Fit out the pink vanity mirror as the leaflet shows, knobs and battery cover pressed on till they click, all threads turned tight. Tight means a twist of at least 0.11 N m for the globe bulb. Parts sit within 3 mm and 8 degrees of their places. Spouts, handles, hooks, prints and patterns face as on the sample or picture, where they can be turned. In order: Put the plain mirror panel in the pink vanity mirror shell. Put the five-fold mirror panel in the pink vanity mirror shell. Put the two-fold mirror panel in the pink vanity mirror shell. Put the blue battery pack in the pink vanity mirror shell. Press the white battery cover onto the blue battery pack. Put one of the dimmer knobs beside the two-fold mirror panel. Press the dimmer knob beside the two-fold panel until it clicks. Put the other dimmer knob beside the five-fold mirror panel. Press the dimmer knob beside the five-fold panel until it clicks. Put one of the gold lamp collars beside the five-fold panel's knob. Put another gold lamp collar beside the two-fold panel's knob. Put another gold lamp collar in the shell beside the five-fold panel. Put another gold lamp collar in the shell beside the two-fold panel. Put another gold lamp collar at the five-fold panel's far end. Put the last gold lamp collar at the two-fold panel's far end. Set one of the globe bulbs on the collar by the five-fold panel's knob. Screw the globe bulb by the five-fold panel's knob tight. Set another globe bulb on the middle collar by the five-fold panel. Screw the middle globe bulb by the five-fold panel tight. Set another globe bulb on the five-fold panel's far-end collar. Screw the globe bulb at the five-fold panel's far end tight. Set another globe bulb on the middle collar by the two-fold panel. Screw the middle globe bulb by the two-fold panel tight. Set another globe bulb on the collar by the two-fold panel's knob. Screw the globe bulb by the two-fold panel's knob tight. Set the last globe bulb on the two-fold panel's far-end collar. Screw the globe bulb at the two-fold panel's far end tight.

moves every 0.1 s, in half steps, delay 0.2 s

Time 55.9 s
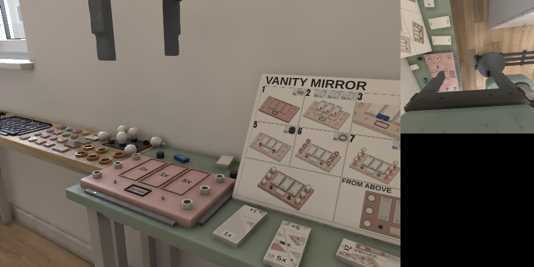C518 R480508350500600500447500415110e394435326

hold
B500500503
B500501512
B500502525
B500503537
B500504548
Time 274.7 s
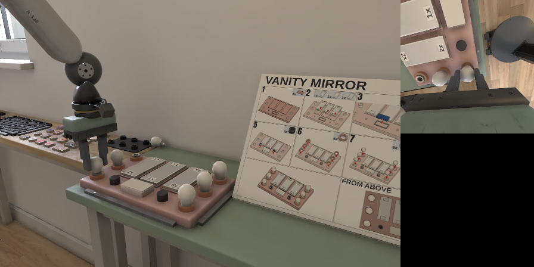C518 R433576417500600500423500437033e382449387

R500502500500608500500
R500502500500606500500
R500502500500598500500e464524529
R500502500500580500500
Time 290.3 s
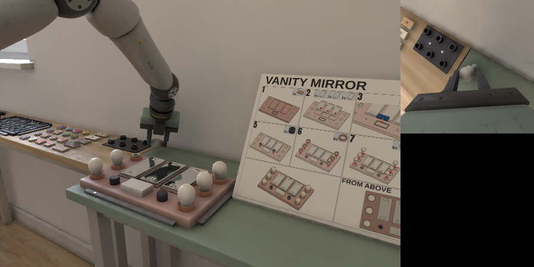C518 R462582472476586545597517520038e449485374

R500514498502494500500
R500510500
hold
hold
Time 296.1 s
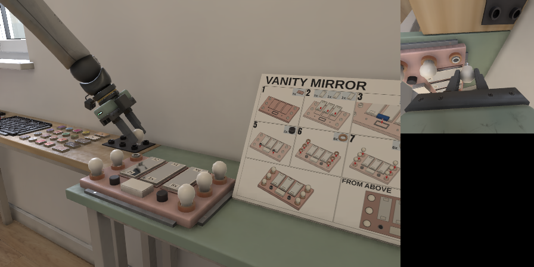C518 R453568448557582497529484594033e384456396

R497520492486490498500
R498516498
hold
R500504500
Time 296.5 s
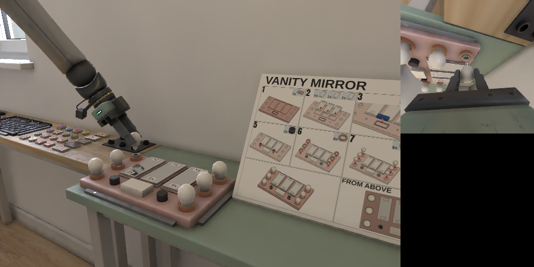C518 R452571446559580491515500599033e383458399

hold
hold
R500500500500498500500
hold
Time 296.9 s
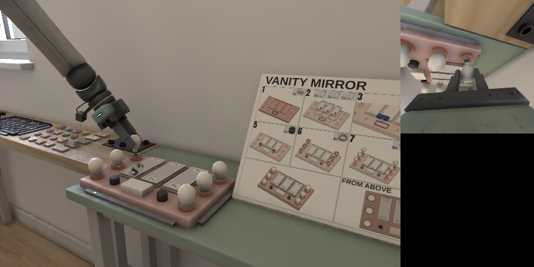C518 R452572446559580491515500599033e383459399

hold
R500508500
R502518500
R502520500
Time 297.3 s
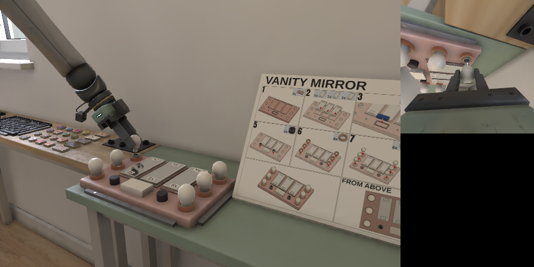C518 R452572446559580491514500599033e383459399

R500516500
hold
hold
R500500500
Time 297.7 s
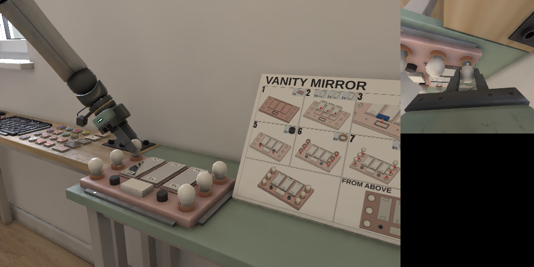C518 R452576446559580491514500599033e383461401

hold
R500500500502500500510
hold
R500500500498496502500
